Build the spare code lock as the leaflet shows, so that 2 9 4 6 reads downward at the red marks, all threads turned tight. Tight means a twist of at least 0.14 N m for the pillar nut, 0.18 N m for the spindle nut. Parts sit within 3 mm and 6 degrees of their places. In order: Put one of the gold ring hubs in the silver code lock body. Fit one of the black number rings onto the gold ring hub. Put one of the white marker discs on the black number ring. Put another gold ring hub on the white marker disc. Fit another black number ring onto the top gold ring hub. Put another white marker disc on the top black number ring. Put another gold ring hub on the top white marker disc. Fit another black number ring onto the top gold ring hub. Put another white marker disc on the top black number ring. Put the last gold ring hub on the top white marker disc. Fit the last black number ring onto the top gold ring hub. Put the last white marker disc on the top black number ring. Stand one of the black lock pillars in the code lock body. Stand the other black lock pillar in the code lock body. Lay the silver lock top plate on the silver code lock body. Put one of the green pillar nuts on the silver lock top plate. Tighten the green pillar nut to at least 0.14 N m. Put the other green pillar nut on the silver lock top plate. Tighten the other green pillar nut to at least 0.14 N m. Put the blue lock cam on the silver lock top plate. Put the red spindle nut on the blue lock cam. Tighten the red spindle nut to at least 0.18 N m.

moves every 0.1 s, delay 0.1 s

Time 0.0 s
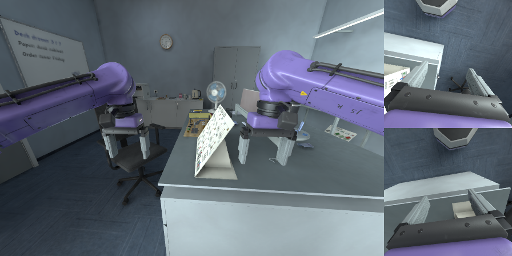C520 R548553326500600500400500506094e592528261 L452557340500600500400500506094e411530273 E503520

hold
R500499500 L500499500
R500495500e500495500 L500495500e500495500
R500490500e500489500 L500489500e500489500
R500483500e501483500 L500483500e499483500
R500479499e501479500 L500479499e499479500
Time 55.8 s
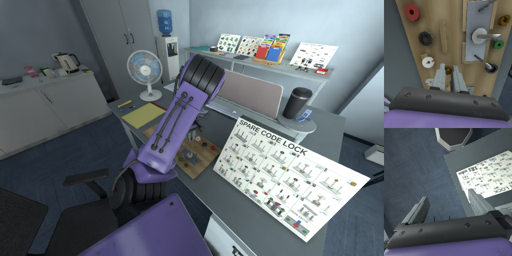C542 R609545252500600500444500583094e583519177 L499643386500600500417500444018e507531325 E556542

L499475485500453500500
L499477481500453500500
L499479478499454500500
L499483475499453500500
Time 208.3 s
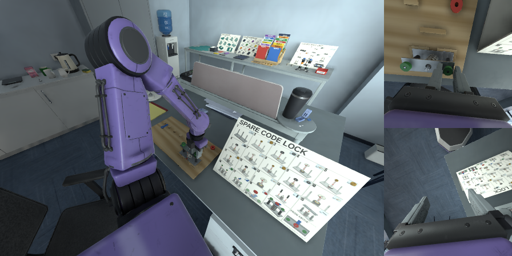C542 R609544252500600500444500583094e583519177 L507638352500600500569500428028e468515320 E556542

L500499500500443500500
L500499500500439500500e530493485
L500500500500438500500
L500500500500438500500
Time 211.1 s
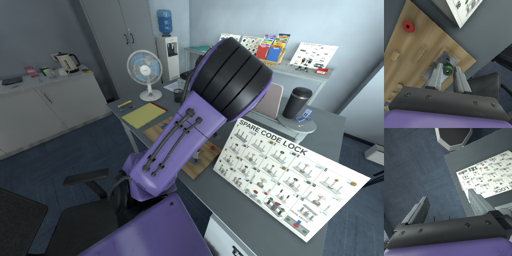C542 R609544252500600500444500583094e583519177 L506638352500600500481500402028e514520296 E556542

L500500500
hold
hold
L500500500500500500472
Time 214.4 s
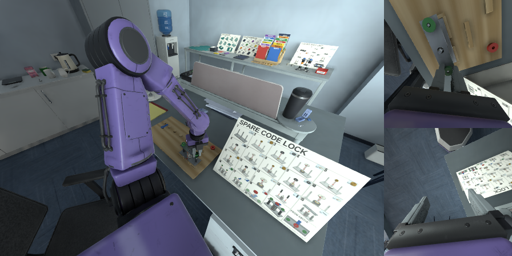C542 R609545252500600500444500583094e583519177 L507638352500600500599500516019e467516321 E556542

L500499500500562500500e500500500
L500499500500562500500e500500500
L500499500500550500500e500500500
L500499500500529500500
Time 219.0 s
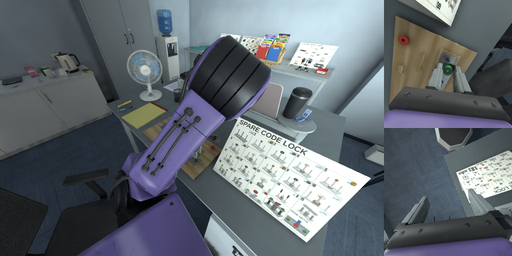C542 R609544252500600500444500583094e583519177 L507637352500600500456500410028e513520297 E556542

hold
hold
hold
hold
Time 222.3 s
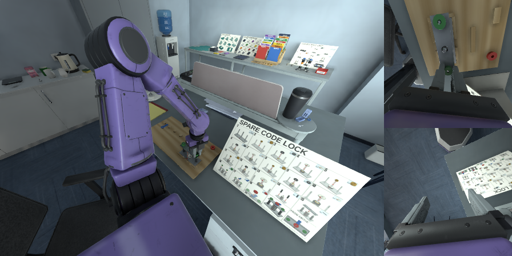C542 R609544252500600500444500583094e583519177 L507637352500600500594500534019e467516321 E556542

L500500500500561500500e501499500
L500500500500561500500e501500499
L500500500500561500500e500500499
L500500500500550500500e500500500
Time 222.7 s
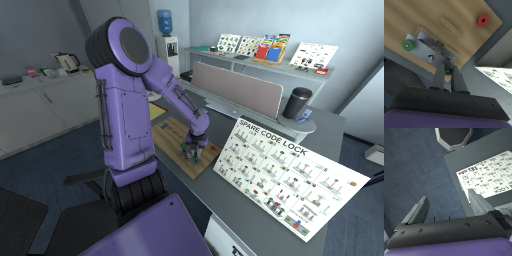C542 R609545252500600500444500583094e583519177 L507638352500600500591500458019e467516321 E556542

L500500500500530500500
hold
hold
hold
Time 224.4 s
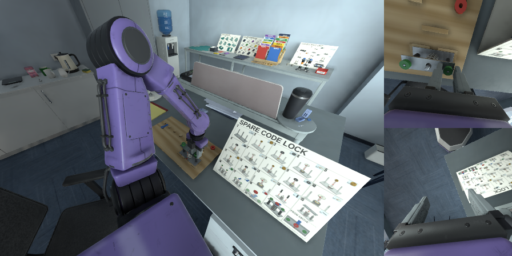C542 R609544252500600500444500583094e584519177 L507638352500600500580500440028e471514319 E556542

L500500500500439500500
L500499500500439500500
L500500500500439500500
L500500500500439500500
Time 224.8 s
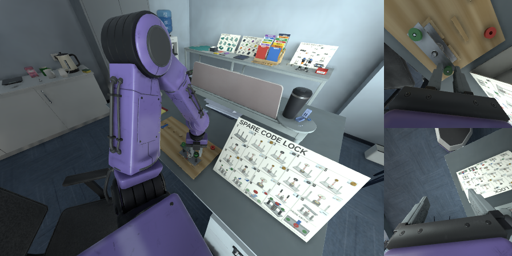C542 R609544252500600500444500583094e583519177 L506638352500600500600500504028e479513315 E556542

L500500500500439500500
L500500500500439500500e528501486
L500500499500439500500
L500500500500439500500
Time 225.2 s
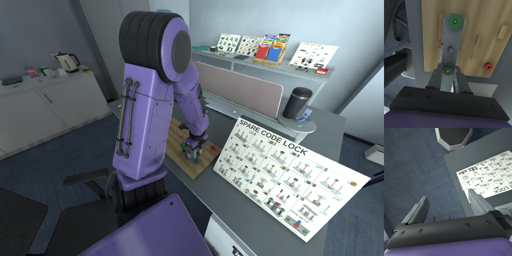C542 R609544252500600500444500583094e583519177 L507638352500600500568500573028e489512310 E556542

L500500500500439500500
L500500500500439500500
L500500500500439500500e527507486
L500499500500438500500
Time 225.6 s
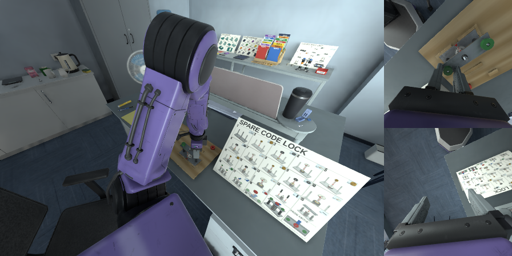C542 R609544252500600500444500583094e583519177 L507638352500600500487500599028e501514304 E556542

L500500500500439500500
L500500500500439500500
L500500500500439499500e522511488
L500500500500439499500
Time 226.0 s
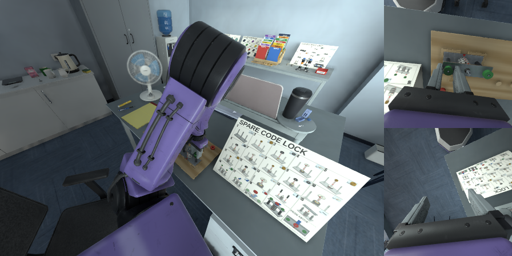C542 R609545252500600500444500583094e583519177 L507638352500600500420499561028e509518299 E556542

L500500500500439500500
L500500500499439500500e509505496
L500500500500438500500e502501500
L500500500500438499500e497498502
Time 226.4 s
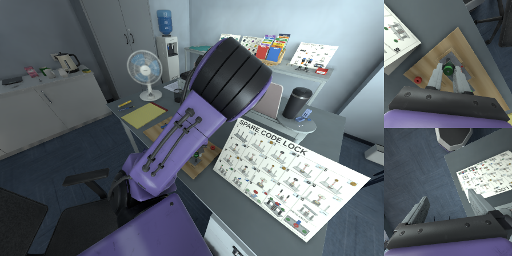C542 R609544252500600500444500583094e583519177 L507638352500600500400500497028e514520297 E556542

L499500500500450500500e496497502
L499500500500471500500
L500500500
hold
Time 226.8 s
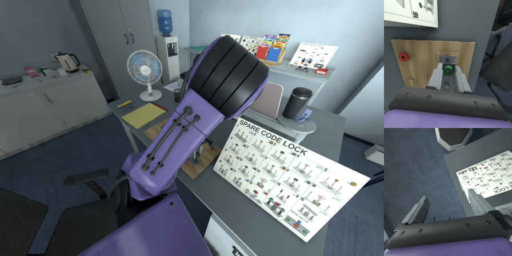C542 R609545252500600500444500583094e583519177 L507638352500600500422500437028e513520297 E556542

hold
L500500500500500500472
hold
hold
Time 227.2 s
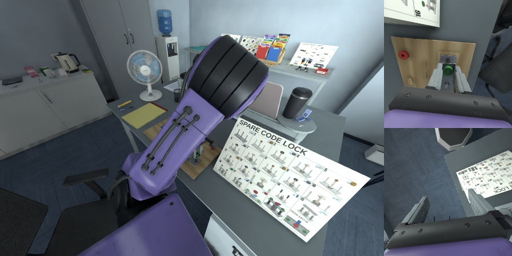C542 R609545252500600500444500583094e583519177 L507638352500600500423500436020e513520297 E556542

L500500500
L500500500500504500500
L500500500500522500500
L500500500500543500500
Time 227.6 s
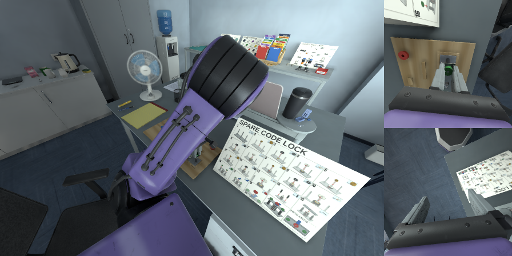C542 R609545252500600500444500583094e583519177 L507638352500600500421500439019e513520297 E556542

L500500500500557500500
L500500500500561500500
L500500500499561500500e478491512
L500500500499562500500
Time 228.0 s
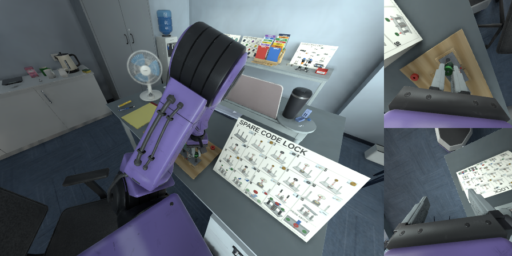C542 R609545252500600500444500583094e583519177 L507638352500600501400500504019e506517301 E556542

L500500500499562500500
L500500500499562500500
L500500500499561499500e476495513
L500500500500561499500
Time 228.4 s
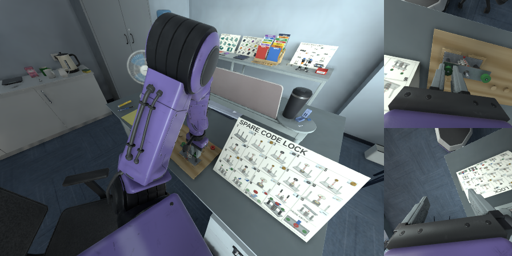C542 R609544252500600500444500583094e583519177 L506638352499600500433499574019e498514306 E556542

L500500500500561499500
L500500500500561500500
L500500500500561500500
L500500500500561500500
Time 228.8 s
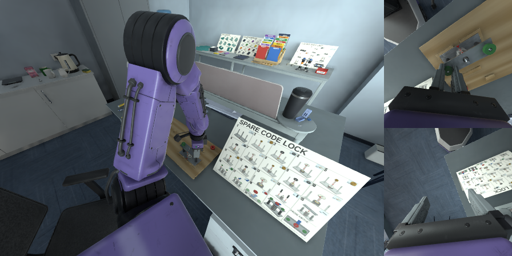C542 R609544252500600500444500583094e583519177 L506638352500600500514500599019e487512311 E556542

L500500500499562500500
L500500500499562500500
L500500500499561499500
L500500499499561499500e471505514
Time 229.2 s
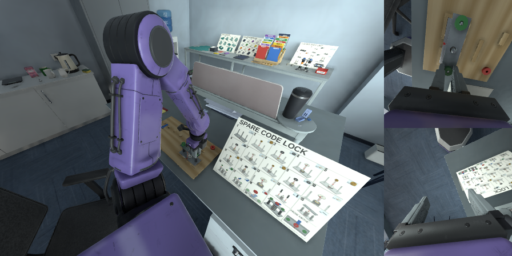C542 R609544252500600500444500583094e583519177 L506638352499600500574500567019e479513315 E556542

L500500499499561499500
L500500500500561500500
L500499500500561500500e479507510
L500499500500561500500e490503505
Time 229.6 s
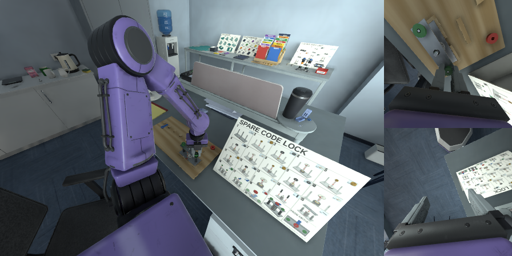C542 R609544252500600500444500583094e583519177 L506638352500600500600500496019e469515320 E556542

L500499500500561500500e498500501
L500500499500558500500e500500500
L500500499500540500500
hold
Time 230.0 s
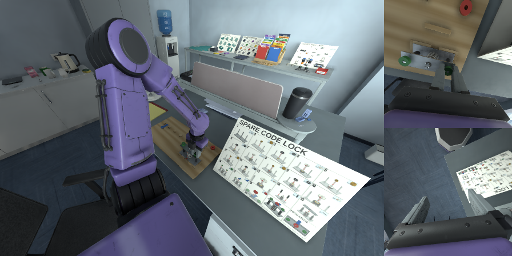C542 R609545252500600500444500583094e583519177 L506638352500600500566500425019e466516322 E556542

L500499499500505500500
hold
hold
L500499500500500500510
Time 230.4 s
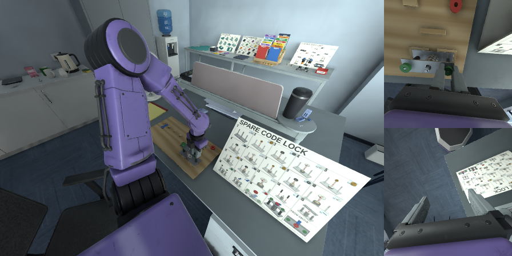C542 R609544252500600500444500583094e583519177 L507638352500600500563500422019e466516322 E556542

L500499500500500500509
L500500500500496500500
L500500500500478500500e514495494
L500500500500457500500
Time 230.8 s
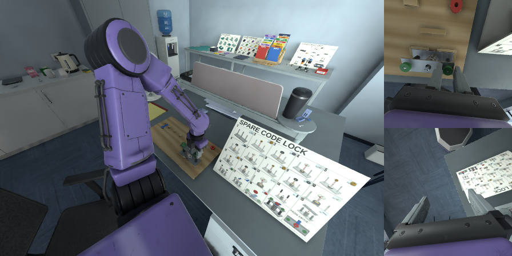C542 R609544252500600500444500583094e583519177 L507638352500600500565500424028e466516322 E556542

L500500500500443500500
L500500499500439500500
L500500500500439500500e530495485
L500500500500439500500
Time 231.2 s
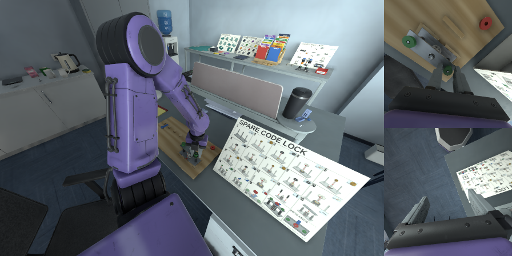C542 R609545252500600500444500583094e583519177 L506638352500600500599500484028e475513318 E556542

L500500501500439500500
L500499500500439500500
L500499500500439500500
L500500500500439500500e527501486
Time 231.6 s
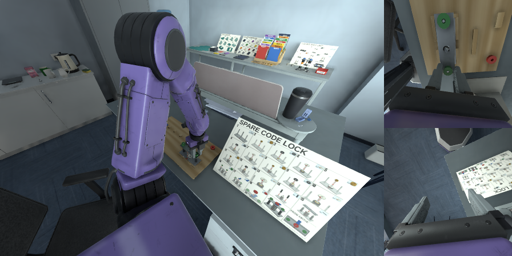C542 R609544252500600500444500583094e583519177 L507638352500600500575500566028e487512311 E556542

L500500500500439500500
L500500500500439500500
L500500500500439500500
L500500500500439500500e526506487
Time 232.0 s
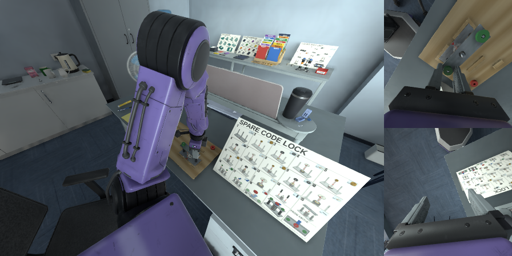C542 R609544252500600500444500583094e583519177 L507638352500600500516500599028e494513307 E556542

L500500500500439500500
L500500500500438500500
L500500500500438500500e523509487
L500500500500439500500
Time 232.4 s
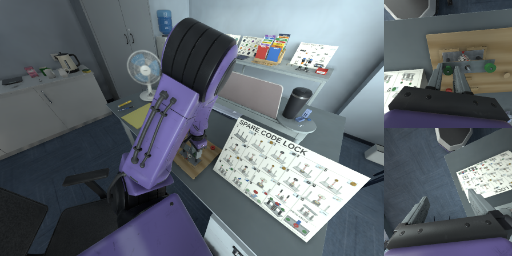C542 R609544252500600500444500583094e583519177 L507638352500600500433500575028e506516301 E556542

L500500500500439499500
L500500500500439499500e520510489
L499500500500439500500e515508492
L500500500500439500500
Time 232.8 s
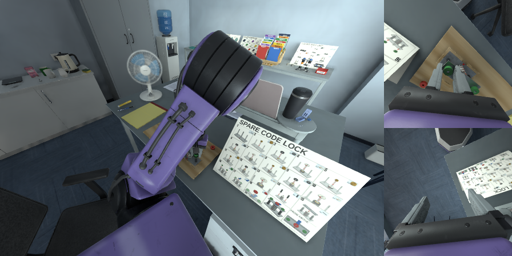C542 R609544252500600500444500583094e583519177 L507638352500600500400500506028e513520297 E556542

L500500500500439500500e503501499
L500500500500442500500e499499501
L500500500500460500500
Le494497503
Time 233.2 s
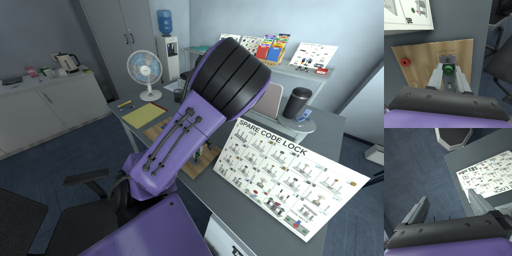C542 R609545252500600500444500583094e583519177 L507638352500600500417500444028e514520297 E556542

L500500500500495500500
hold
hold
L500500500500501500472
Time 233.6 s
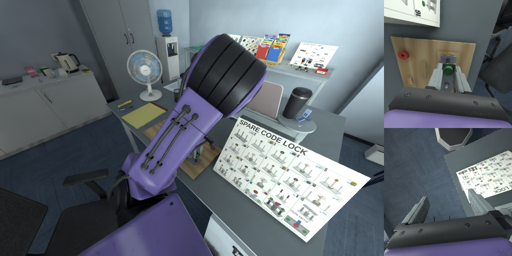C542 R609544252500600500444500583094e583519177 L507638352500600500423500436028e512520298 E556542

hold
hold
hold
L500500500500503500500
L500500500500521500500
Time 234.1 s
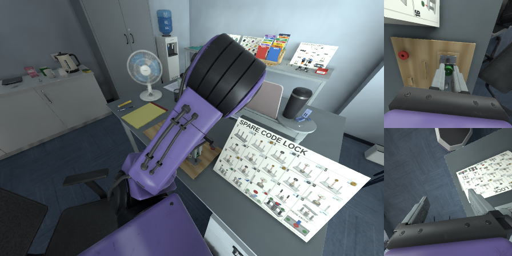C542 R609544252500600500444500583094e583519177 L507638352500600500422500437019e512519298 E556542

L500500500500541500500
L500500500500555500500
L500500500499559500500
L500500500499560500500e479492512
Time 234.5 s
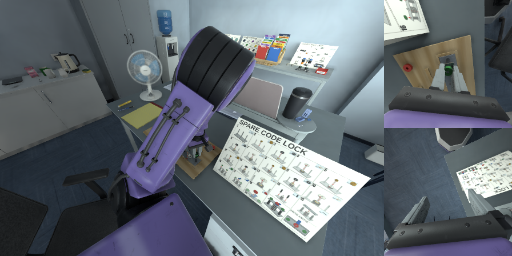C542 R609544252500600500444500583094e583519178 L507638352500600500404500474019e508517300 E556542

L500500500499560500500
L500500500500560500500
L500500500500560500500
L500500500500560500500
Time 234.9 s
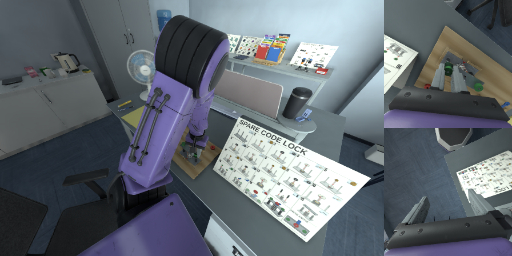C542 R609544252500600500444500583094e583519178 L506638352500600500412500548019e500514305 E556542

L500500500499560500500
L500500500499560500500e477497513
L500500500499560499500
L500500500499559499500
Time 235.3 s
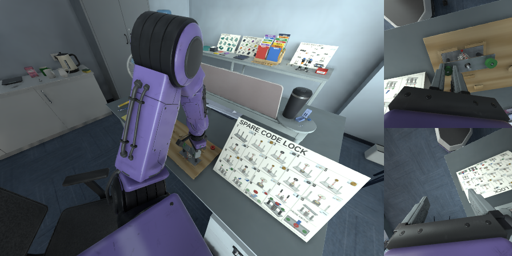C542 R609544252500600500444500583094e583519177 L506638352499600500480500598019e489512311 E556542

L500499500500559499500
L500499500500560500500
L501499499500560500500
L501499499500560500500
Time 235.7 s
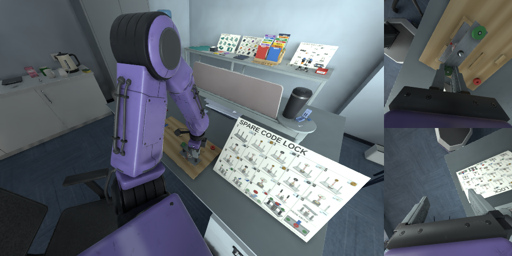C542 R609544252500600500444500583094e583519177 L506638352500600500544500590019e482512314 E556542

L501499499499560500500e473505514
L500499499499560500500
L500499499499557499500
L500499499500540499500
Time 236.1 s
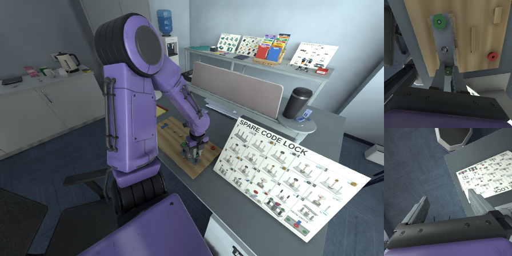C542 R609544252500600500444500583094e583519177 L507638352499600500594500535019e472514319 E556542

hold
L500500500
hold
hold
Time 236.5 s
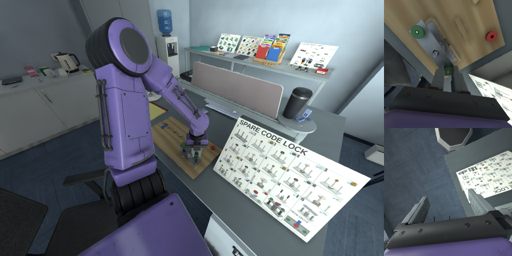C542 R609544252500600500444500583094e583519177 L507638352500600500600500501021e466516322 E556542

L500500500500501500510
L500500500500501500508
hold
hold
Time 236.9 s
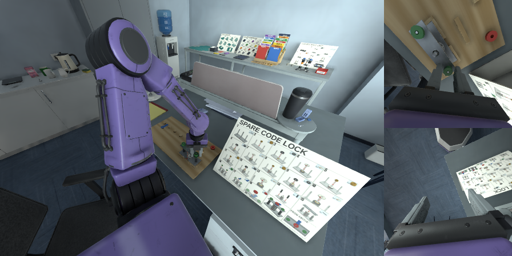C542 R609544252500600500444500583094e583519177 L507638352500600500600500500029e466516322 E556542

hold
hold
L499483499e519486475
L497469502500497501511e535476455
L487470517500486500500e533481462
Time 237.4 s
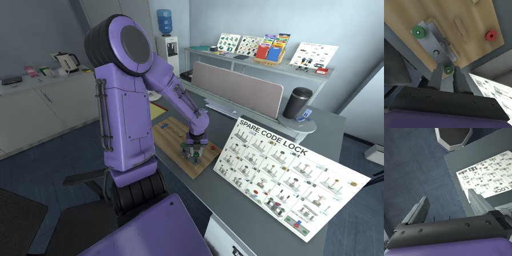C542 R609544251500600500444500583094e584519177 L506635352500600500600500500028e468515319 E556542

L476485532500472500500e517496490
L465497545500463500500e505506512
L460502550500460500500e502509519
L460501549500460500500e502511521
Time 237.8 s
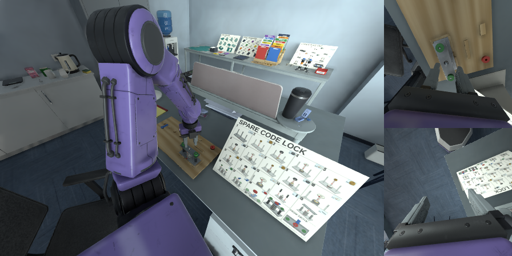C542 R609544252500600500444500583094e584519177 L495630366500600500592500540039e476512314 E556542

L461500547500460500500e503513523
L462499546500460501500
L461500547500460501500
L461501548500460501500
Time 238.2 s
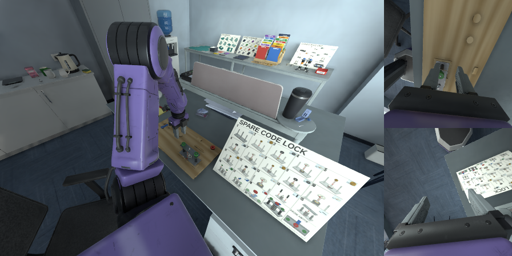C542 R609545252500600500444500583094e583519178 L483630382500600499565500576039e476515321 E556542

L461501548501460500500
L461502547501460501500
L462504547501460501500
L462508547501461501500
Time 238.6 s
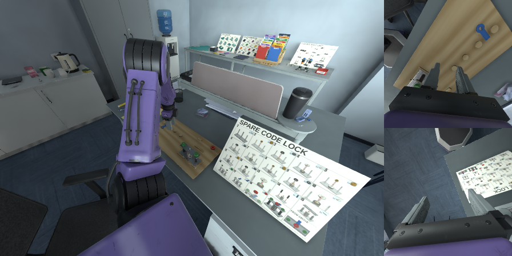C542 R609544252500600500444500583094e584519177 L469630399500600499520501598039e476523331 E556542

L463513546501460500500
L464521544501460500500
L467527541500461500500
L474532532501465500500
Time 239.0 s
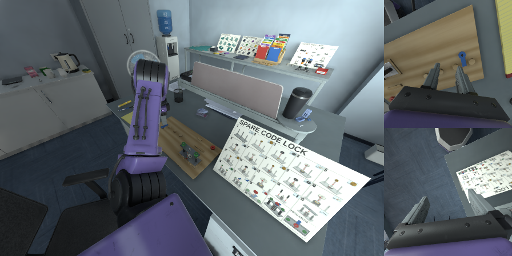C542 R609544252500600500444500583094e583519177 L454637417500600499464501593039e471542346 E556542

L482533522501470500500
L490530512501477500500
L496523506501483500500
L499514502
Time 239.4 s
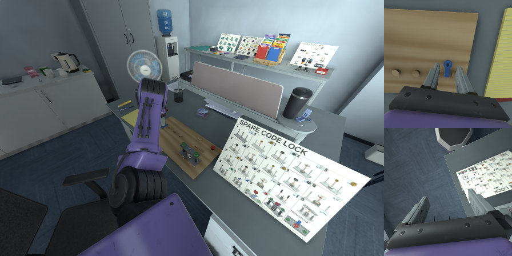C542 R609544252500600500444500583094e583519177 L449647423500600499438501578039e469553351 E556542

L501506500501496500500
hold
hold
hold
